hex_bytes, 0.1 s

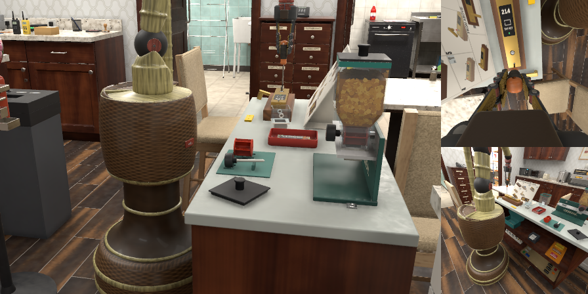R 274 234 1959, 0 100 0, -95 0 30, 31. Base. Camera 1241, 0 33 94, 100 0 0

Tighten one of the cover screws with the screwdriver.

8048077FC7FF7FD54AFFF800800800
